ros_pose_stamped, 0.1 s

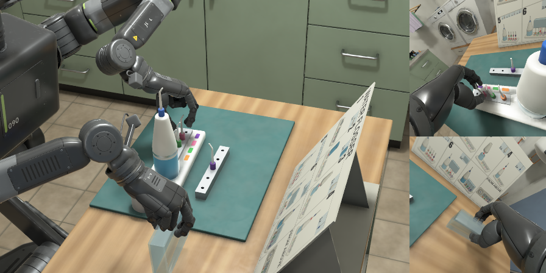R 603 -179 108, 0 0 -100, 98 19 0, 28, tips 16 23 124, 24 67 125, 6 67 125, -10 43 56, -22 42 51. L 444 149 86, 20 -6 -98, -70 -71 -10, 20, tips 15 -30 124, 24 -65 125, 6 -65 125, -10 -41 61, -21 -39 56. Base. Camera 1083 -901 954, -39 70 -60, 89 45 -4
right_pose: {position: {x: 0.6025, y: -0.1795, z: 0.1078}, orientation: {x: 0.636, y: 0.771, z: 0.001, w: 0.001}}
right_gripper: {position: 0.0282}
right_thumb: {thumb_x: 0.0159, thumb_y: 0.0234, thumb_z: 0.1241}
right_index: {index_x: 0.0242, index_y: 0.0668, index_z: 0.1252}
right_middle: {middle_x: 0.0062, middle_y: 0.0665, middle_z: 0.1253}
right_ring: {ring_x: -0.0101, ring_y: 0.0433, ring_z: 0.0556}
right_little: {little_x: -0.0221, little_y: 0.0422, little_z: 0.0506}
left_pose: {position: {x: 0.4441, y: 0.1485, z: 0.0858}, orientation: {x: -0.919, y: 0.381, z: -0.103, w: 0.011}}
left_gripper: {position: 0.0197}
left_thumb: {thumb_x: 0.0148, thumb_y: -0.0303, thumb_z: 0.1238}
left_index: {index_x: 0.0240, index_y: -0.0654, index_z: 0.1245}
left_middle: {middle_x: 0.0061, middle_y: -0.0647, middle_z: 0.1249}
left_ring: {ring_x: -0.0099, ring_y: -0.0410, ring_z: 0.0614}
left_little: {little_x: -0.0211, little_y: -0.0394, little_z: 0.0556}
base: {forward: 0.0000, left: 0.0000, turn_left: 0.000}

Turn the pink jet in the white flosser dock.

right_pose: {position: {x: 0.6025, y: -0.1798, z: 0.1078}, orientation: {x: 0.636, y: 0.771, z: 0.001, w: 0.002}}
right_gripper: {position: 0.0132}
right_thumb: {thumb_x: 0.0166, thumb_y: 0.0384, thumb_z: 0.1204}
right_index: {index_x: 0.0231, index_y: 0.0597, index_z: 0.1236}
right_middle: {middle_x: 0.0058, middle_y: 0.0592, middle_z: 0.1228}
right_ring: {ring_x: -0.0104, ring_y: 0.0427, ring_z: 0.0556}
right_little: {little_x: -0.0217, little_y: 0.0422, little_z: 0.0506}
left_pose: {position: {x: 0.4517, y: 0.1499, z: 0.1289}, orientation: {x: -0.895, y: 0.434, z: -0.102, w: 0.006}}
left_gripper: {position: 0.0200}
left_thumb: {thumb_x: 0.0147, thumb_y: -0.0294, thumb_z: 0.1248}
left_index: {index_x: 0.0241, index_y: -0.0646, index_z: 0.1251}
left_middle: {middle_x: 0.0060, middle_y: -0.0646, middle_z: 0.1249}
left_ring: {ring_x: -0.0100, ring_y: -0.0406, ring_z: 0.0636}
left_little: {little_x: -0.0207, little_y: -0.0394, little_z: 0.0574}
base: {forward: 0.0001, left: 0.0001, turn_left: -0.001}
